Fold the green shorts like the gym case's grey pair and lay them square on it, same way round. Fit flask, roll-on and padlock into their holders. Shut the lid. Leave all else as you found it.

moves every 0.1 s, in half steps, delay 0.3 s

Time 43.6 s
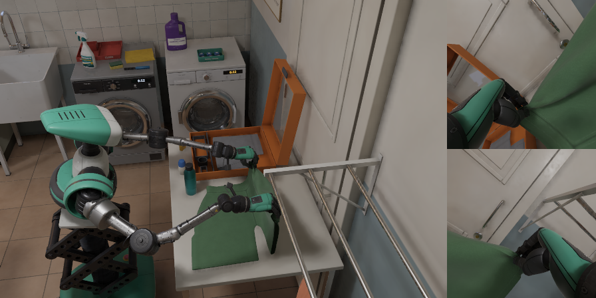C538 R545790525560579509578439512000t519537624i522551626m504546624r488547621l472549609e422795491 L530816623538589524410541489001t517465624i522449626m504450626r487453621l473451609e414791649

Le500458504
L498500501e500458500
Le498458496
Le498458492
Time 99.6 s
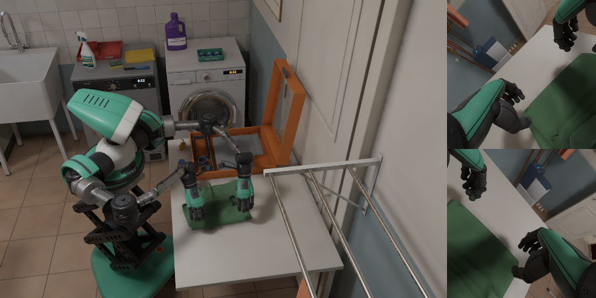C538 R466830561495599511541512410040t515519624i521574625m504574625r487575621l472576609e402776514 L513830572500599512499488599040t515481625i521426625m504425625r487425622l472423609e476782664

hold
hold
hold
R499508498 L499508498
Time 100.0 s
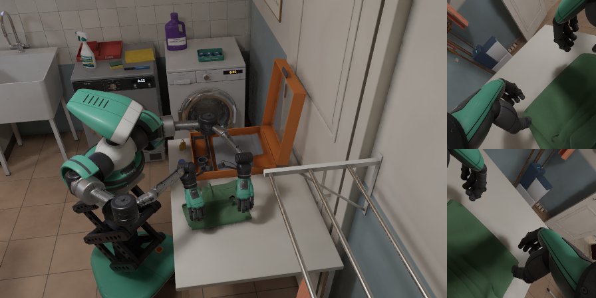C538 R466830561495599511541512410040t515519624i521574625m504574625r487575621l472576609e402776514 L513830572500599512499488599040t515481625i521426625m504425625r487425622l472423609e476782664

R501518497 L501518497
R501528497 L502528495
R502534495 L502534495
R502540495 L501538493
R502540495 L502540492
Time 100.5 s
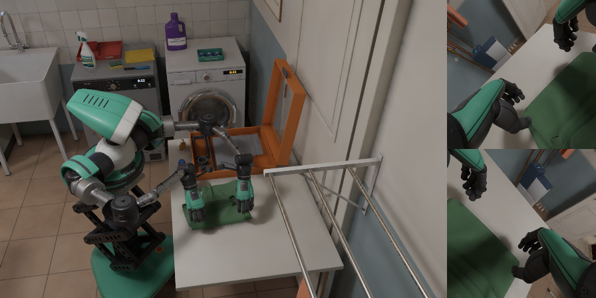C538 R466832560495599511541512410040t515519624i521574625m504574625r487575621l472576609e402776514 L513833572500599512499488599040t515481625i521426625m504425625r487425622l472423609e476783664

R502538495 L503538494
R502536495 L502536495
R501530497 L502530495
R499524498 L500524496
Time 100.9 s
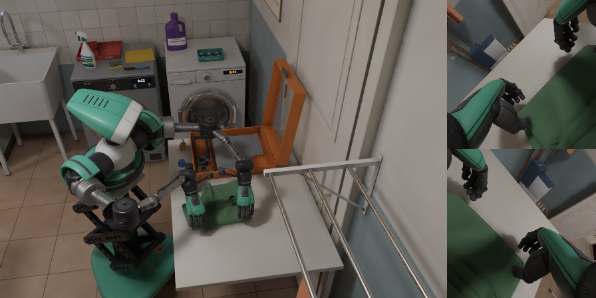C538 R467841559495599511541512410040t515519624i521574625m504574625r487575621l472576609e402780513 L514841570500599512499488599040t515481625i521426625m504425625r487425622l472423609e476786662

R499512498
R499504498 L500502500
L500498500
hold
